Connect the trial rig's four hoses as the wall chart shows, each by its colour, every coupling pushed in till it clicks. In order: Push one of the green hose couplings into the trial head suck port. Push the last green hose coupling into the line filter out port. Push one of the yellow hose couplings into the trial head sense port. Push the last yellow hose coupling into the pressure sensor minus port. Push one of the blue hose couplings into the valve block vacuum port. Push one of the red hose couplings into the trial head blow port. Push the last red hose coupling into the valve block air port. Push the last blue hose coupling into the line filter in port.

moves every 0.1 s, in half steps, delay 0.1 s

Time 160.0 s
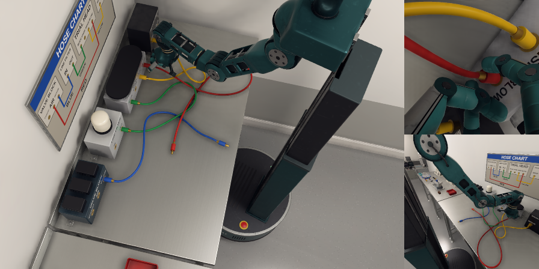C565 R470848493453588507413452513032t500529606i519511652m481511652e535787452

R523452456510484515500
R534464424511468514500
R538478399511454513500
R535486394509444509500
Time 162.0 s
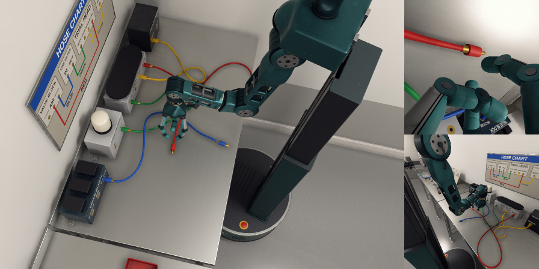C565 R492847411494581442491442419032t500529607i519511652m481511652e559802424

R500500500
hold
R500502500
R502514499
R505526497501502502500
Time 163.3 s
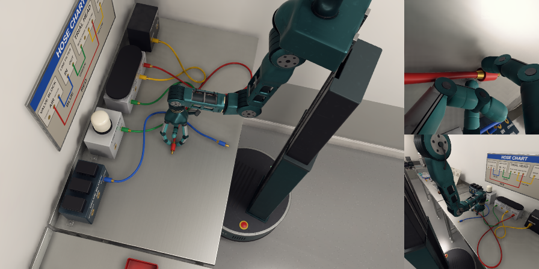C565 R493859410492581442489442420032t500529607i519511652m482511652e562803424

hold
Ri488493498
Ri482490490m507496500
Ri482490490m515492495
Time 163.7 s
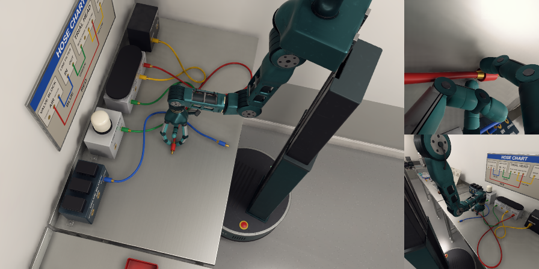C565 R493859410492581442489442420029t500529606i516509652m482511652e562803424

Ri488493496m514492494
Ri484491487
Ri484491487
hold
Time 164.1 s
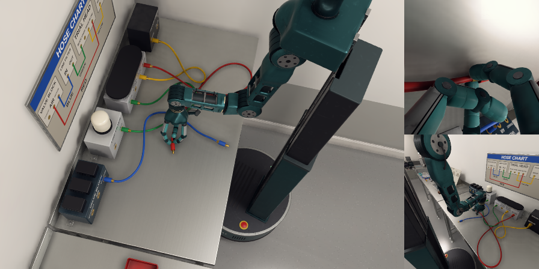C565 R493859410492581442489442420019t500529607i505503647m484509653e562803424

Ri487493489
Rt500500499m513492494
Rt500500498m513492494
Ri488494490m513491494
Rm513491494
Ri500500498m498501500
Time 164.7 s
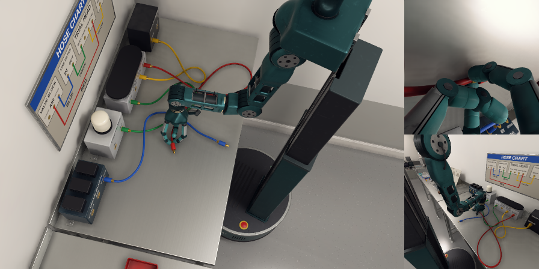C565 R493859410492581442489442420019t500529605i504502646m483510653e562803424

Rt500500501i509505499m496502500
Rm495503500
Rt500500502i509505500m495503500
Ri513508504m497502500
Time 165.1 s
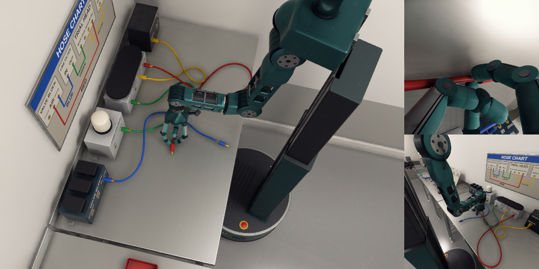C565 R493859410492581442489442420025t500529605i509505644m481511653e562803424

R500500500i509505506m501499500
Rt500500498i503502505m503498500
Ri499500504
hold
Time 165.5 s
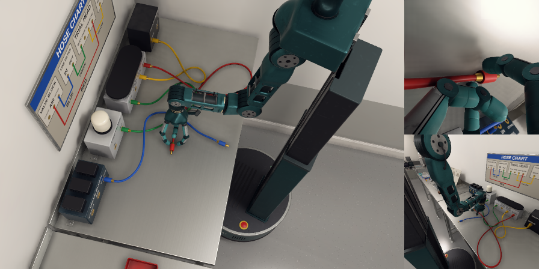C565 R493859410492581442489442419034t500529606i520512650m479512653e562803424

Rm503498500
Ri500500501m504498499
Rt500500501m505497499
Rm505497498
R500498500t500500502
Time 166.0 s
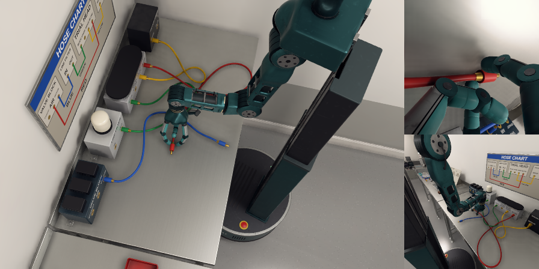C565 R493859410492581442489442420031t500529605i519511652m482510653e562803424

R500486500m502499498
R500468500m499501500
R500454500m497502501
R500452500
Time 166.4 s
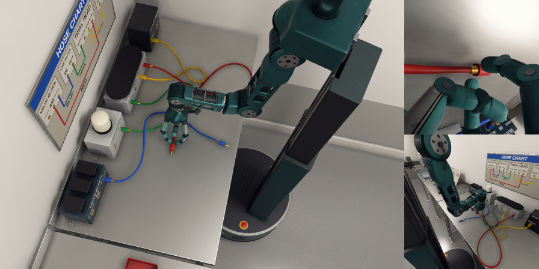C565 R493854410492581442489442419030t500529607i519511652m484509651e562803424

R500464500m498501501
R500478500
hold
hold
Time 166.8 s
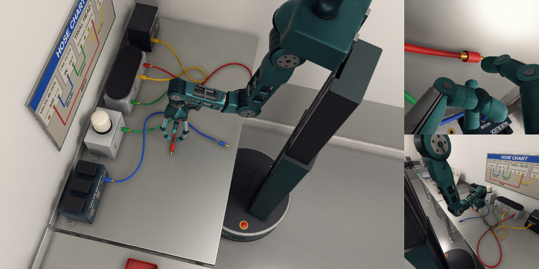C565 R494848410492581442489442419031t500529607i519511652m482510652e561802424

R500500500
hold
R500502500
R497512499
R495524498502498499500
R495534498
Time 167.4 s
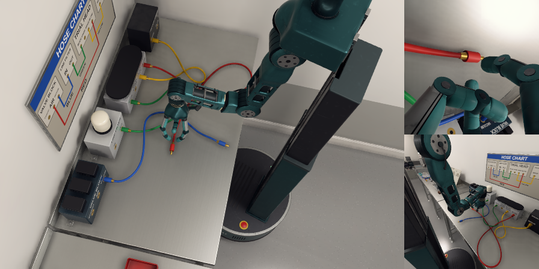C565 R493849410492581442489442419031t500529607i519511652m482510652e561802424

R495538498
R497534499
R500528500
R501518502
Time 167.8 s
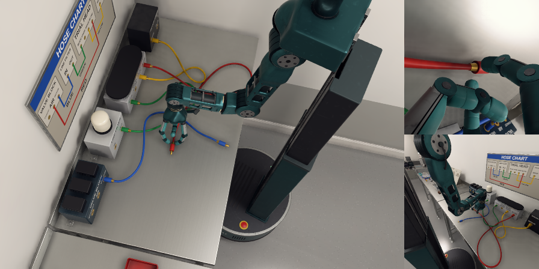C565 R492856410493582443489442419031t500529607i519511652m482510652e560802424

R501512502
R500506500
hold
Rm499501500
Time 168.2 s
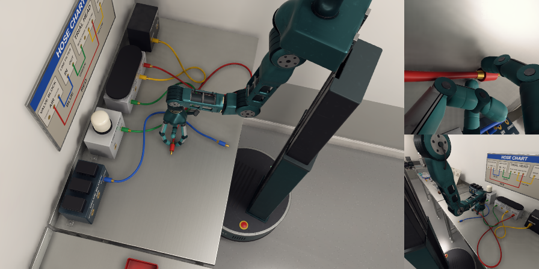C565 R492859410493582443490442419031t500529607i519511652m482510652e561802424

Rm498501500
Ri492495500
Ri482490490m501499500
Ri499500500m514492495
Ri494497500m518490490
Ri484491488m508496501
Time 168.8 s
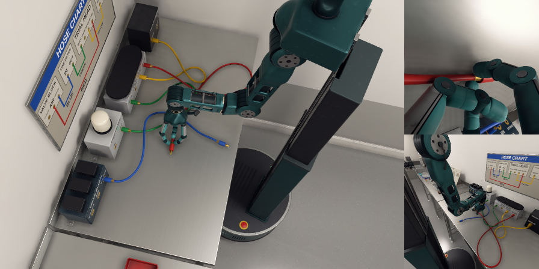C565 R493859410493582443489442419022t500529607i509505648m483510652e561802424

Ri483490488m517490489
Rm517490488
hold
Rt500500498i486492490m517490488
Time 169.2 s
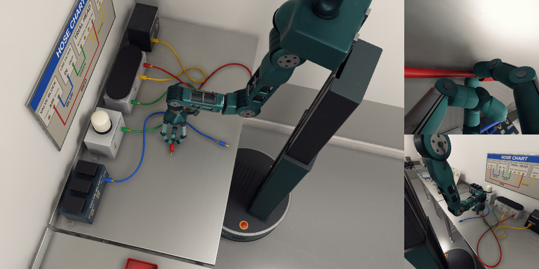C565 R492859410493582443490442419018t500529607i510506649m490506650e561802424

hold
Rt500500498
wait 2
R501478493501500502500
R500454482501504506500
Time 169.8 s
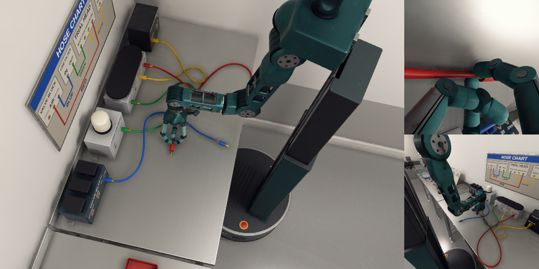C565 R492859410493582443490442419018t500529604i510506649m490506650e561802424

R495440453498518510500
R495440425495534507500
R491446407489548505500
R486456402488556503500
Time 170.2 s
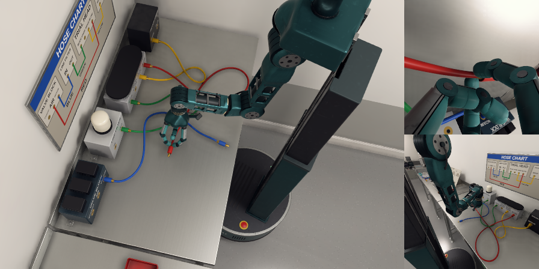C565 R492848401481581444482441421018t500529604i510506649m490506650e564803422

R481464405485558501500
R476468409484560499500
R473472416482560495500
R470476419484560494500
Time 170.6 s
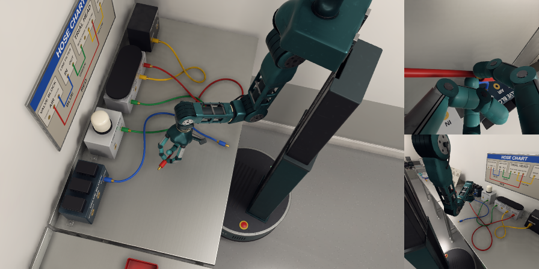C565 R488840381458575450454434440018t500529604i510506649m490506650e564803419

R466478421484560494500
R463478423484560494500
R454478424486560494500
R443480428490560494500
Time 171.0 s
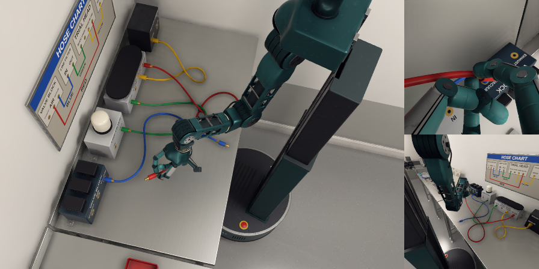C565 R481835365442573464432432472018t500529604i510506649m490506650e557801412

R428484433492562493500
R415486443494560492500
R411494468497552493500
R418502491499540494500
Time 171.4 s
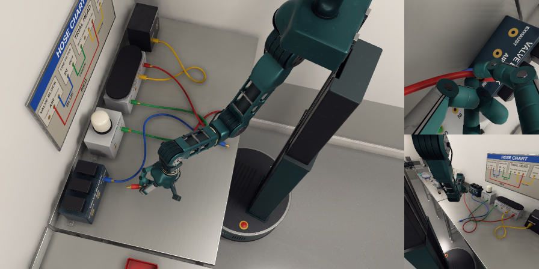C565 R466832351434574487425435508018t500529604i510506649m490506650e542793398

R437510508502528495500
R457510512501516497500
R479508508
R495502503500502500500
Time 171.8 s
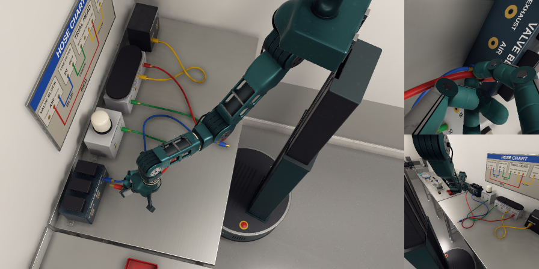C565 R453833351436577502426438524018t500529604i510506649m489506650e531784391

hold
hold
R500502500
R500510500e500510500
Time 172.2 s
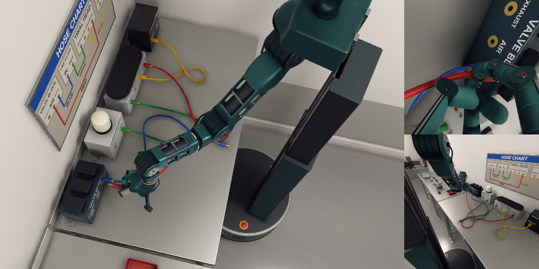C565 R452834351436577503426438525018t500529604i510506649m489506650e530783391

R500526500e500526500
R500540500e500540500
R500544500e500544500
R500536500e500540500
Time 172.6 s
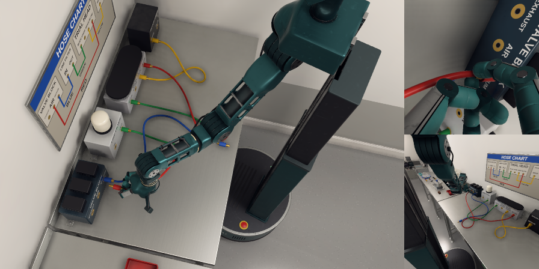C565 R452839351436577503426438525018t500529604i510505649m489506650e530788391

R500520500e500524500
hold
hold
hold
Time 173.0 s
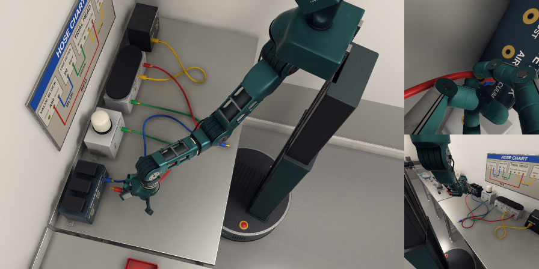C565 R452843351436577503426438525018t500529604i510505649m489506650e530794391

hold
R494508492493502499500
R486516485487502500500
R479520479479504499500
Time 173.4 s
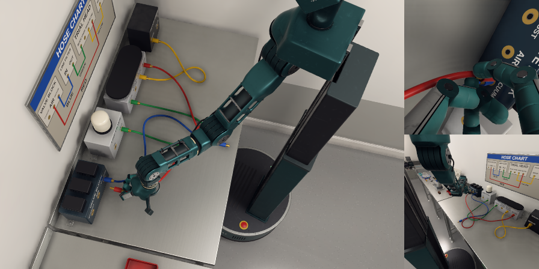C565 R452844350436577502426438526018t500529604i510505649m489506650e530793391

R473522477476504501500
R468518480476504501500
R467516487480502501500
R471508494
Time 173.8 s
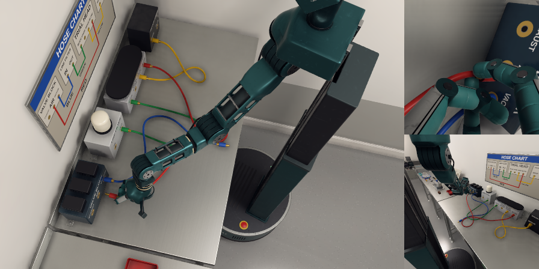C565 R446848346437577492427443537018t500529604i510505649m489506650e526791392

R476504501496500500500
R481500502
R484500503
R486498502
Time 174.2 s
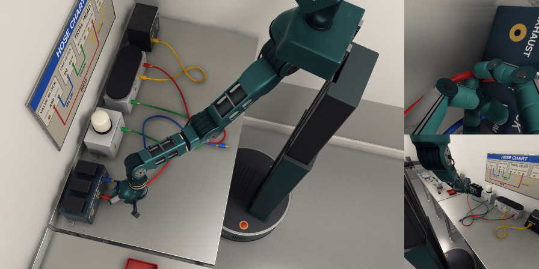C565 R441850345437576488427445540018t500529604i510505649m489506650e521787392

R487498504
R487496504
R487494504
R486492507
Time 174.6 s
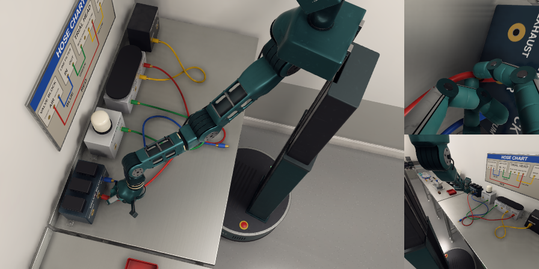C565 R440850345437577488426446540018t500529604i509505648m489506650e519785391

R486492507t500500501
R483494506t500500502
R485496505
R485496505
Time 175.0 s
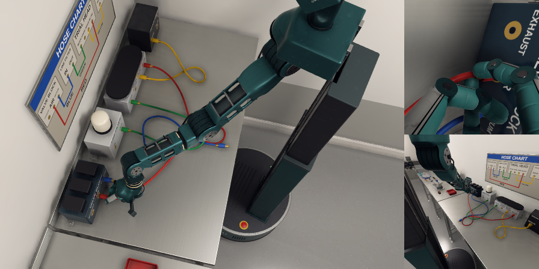C565 R439849346437577488426446540018t500529605i509505648m489506650e519784391

hold
Rt500500498
hold
hold
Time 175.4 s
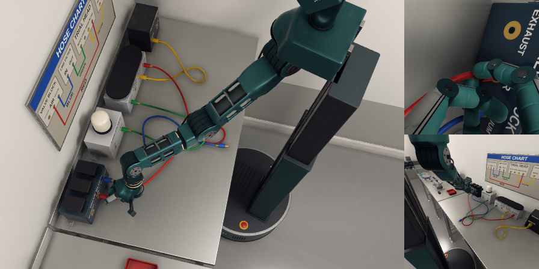C565 R439849346437577488426446540018t500529606i509505648m489506650e518783391

R496496502
R507496501
R523498498
R537500493
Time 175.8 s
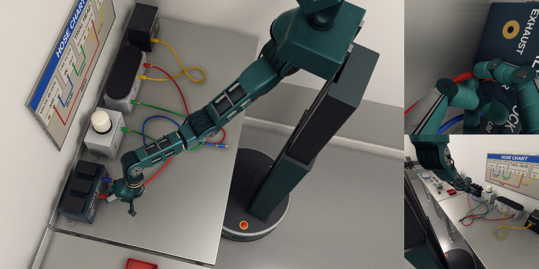C565 R439848346437576488427445540019t500529604i510506648m489506650e520785392

R532502493t500500502
hold
R504498498
Rt500500499
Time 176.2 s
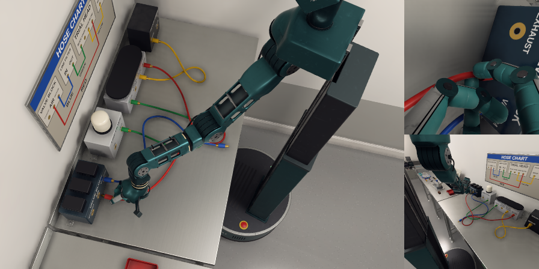C565 R444848345436576488427445540018t500529606i509505648m489506650e524789392

Rt500500498
R501498502
R509490505507498501500
R517482507512498503500
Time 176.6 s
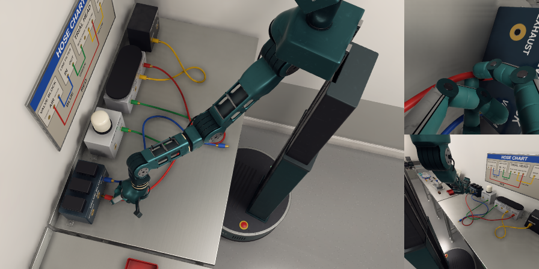C565 R444848345437576488427445540018t500529604i509505648m489506650e524790392

R522480509518500505500
R524482513522500505500
R523488516522498505500
R523492516518498505500
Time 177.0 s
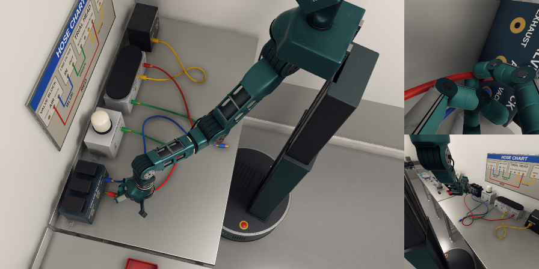C565 R448845347434575497428439533018t500529604i509505648m489506650e528792391

R516496515512498503500
R511500513510500502500
hold
R502500504
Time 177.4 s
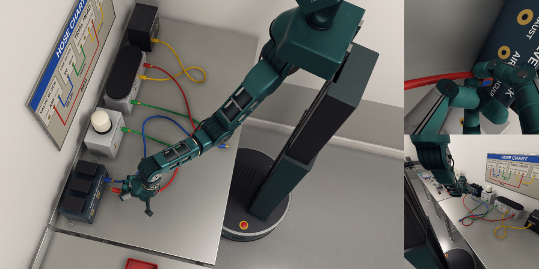C565 R451844350433574503429434525018t500529604i509505648m489506650e531794391

hold
hold
R510502497503500496500
R520506495505498491500
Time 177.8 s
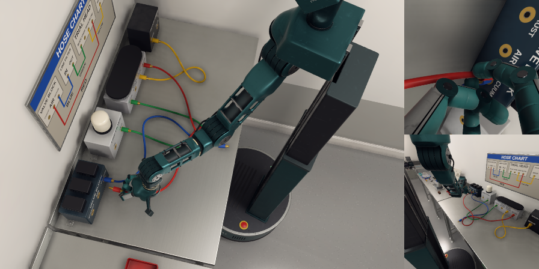C565 R451844351433574504429434525018t500529604i509505648m489506650e531794391

R525516492508498485500
R522528491511498481500
R515538495513500480500
R507542497512500483500
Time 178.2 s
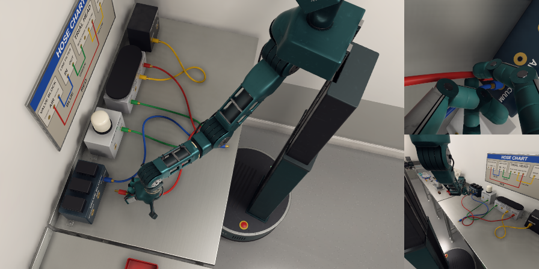C565 R456848350441580509422440520018t500529604i509505648m489506650e530792389

R504540498506500490500
R503532501
R502522504499500498500
R501512502
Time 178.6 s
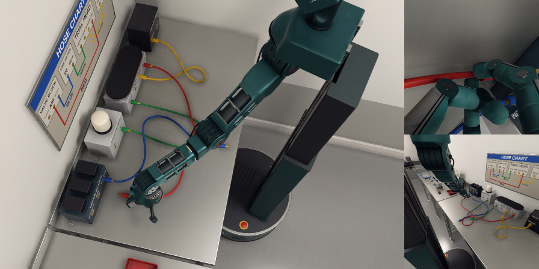C565 R457856350446583512419444517018t500529604i509505648m489506650e526787385

R500506500
hold
hold
hold
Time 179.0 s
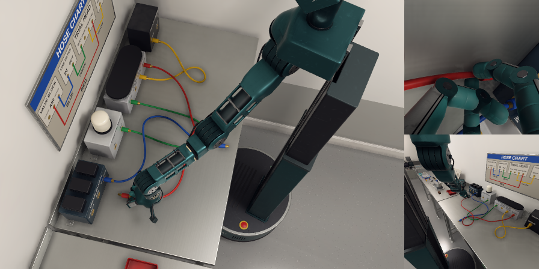C565 R457857350446583512418445517018t500529604i509505648m489506650e526787385

Rt500500502i503501498m501500497
Rt500499500i508505499m492505499
Rt500500499
Rt500500499i508505498m492505498
